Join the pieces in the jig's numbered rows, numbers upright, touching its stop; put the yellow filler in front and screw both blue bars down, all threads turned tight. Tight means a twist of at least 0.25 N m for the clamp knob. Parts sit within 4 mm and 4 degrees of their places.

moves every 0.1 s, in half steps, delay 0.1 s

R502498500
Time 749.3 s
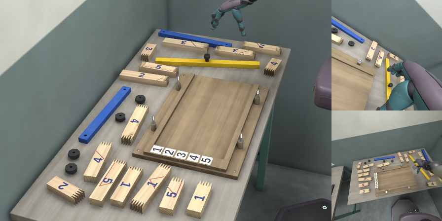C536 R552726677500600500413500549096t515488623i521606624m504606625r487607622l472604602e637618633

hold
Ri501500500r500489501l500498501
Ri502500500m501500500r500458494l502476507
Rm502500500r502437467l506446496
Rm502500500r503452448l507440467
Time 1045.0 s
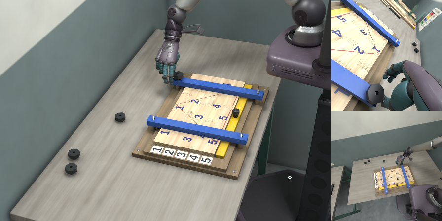C536 R501772672500600501470500405038t508524623i524577625m507577625r490540566l478539560e565655712

R548500451498464500500t509496501
R529500436498464498500t511502501
R501500433498464500500t510509501
R479500442500462500500t505516500
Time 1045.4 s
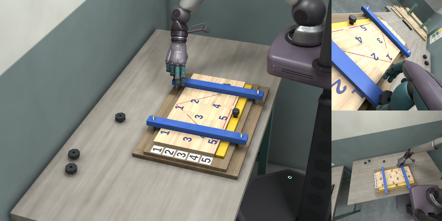C536 R509772668500600500489500401059t514503624i524577625m507577625r490540566l478539560e565655713

R458500469500462500500t498518500
R449498500500462500500t495513499
R455500537500464500500t493505499
R472500562500464502500t491499500e479532503
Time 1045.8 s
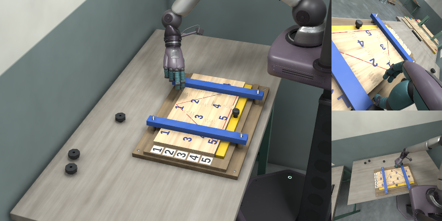C536 R505772661500600500509500400038t523523624i524577625m507577625r490540566l478539560e558658708

R504498576500464502500t491494501
R528494575500464500500t495490501
R534492554t498490501
R523494530500486500500t502492501
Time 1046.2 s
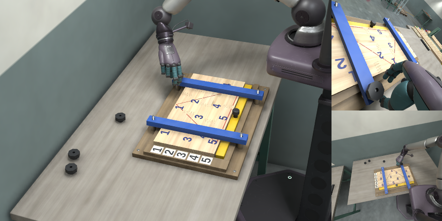C536 R503772671500600500528500404040t511522623i524577625m507577625r490540566l478539560e557662709

R511496510t502496501
Rt503499500
Rt502501500
hold
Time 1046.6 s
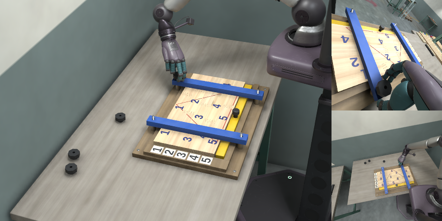C536 R506771675500600500534500406046t514516624i524577625m507577625r490540566l478539560e558661711

Rt501505500i500495500m500495500
Rt501505500
R502496500500502500500t501505500i500495500m500495500
R502496500500504500500t500504500i500496500m500495500
Rt500504500i500501500m500495500
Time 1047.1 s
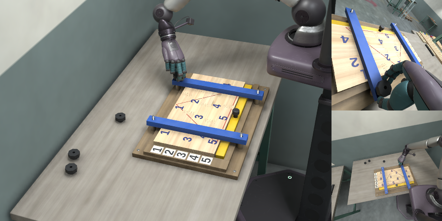C536 R506771674500600500534500406036t515521624i524572625m506572625r490540566l478539560e558661711

R502498500500504500500t500504500m500501500
R502498500500504500500t501507498i499495499m500496498
Rt502522494i498487498m499488496r500500497l501501498
R504498501500512500500t503535487i498480495m499481493
